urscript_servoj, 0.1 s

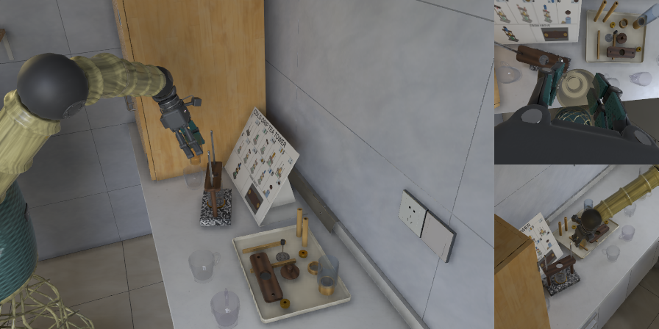R joints 139 18 54 107 110 67 92, 714 11 1123, 34 -13 -93, -33 -94 1, 52. Torso joints 592. Camera 519 -1140 1775, 26 81 -53, 94 -33 -4
servoj([2.4269, 0.3144, 0.9446, 1.8647, 1.9273, 1.1610, 1.6138])
rq_move(136)
set_torso([0.592])

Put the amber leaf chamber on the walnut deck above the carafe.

servoj([2.4081, 0.2614, 0.9913, 1.8355, 1.9371, 1.1513, 1.5633])
rq_move(149)
